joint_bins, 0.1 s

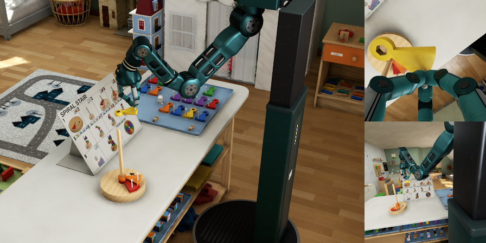R joints -49 41 103 -17 -114 -164, 406 338 324, -11 -6 -99, -93 -36 13, 0, tips 0 -7 152, 5 3 152, -9 5 152. Torso joints 704. Base. Camera -529 1862 1327, 37 -77 -52, -90 -43 1

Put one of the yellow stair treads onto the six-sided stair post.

121 131 126 131 135 126 0 128 128 128 128 128 128 128 128 128 128 128 128 128
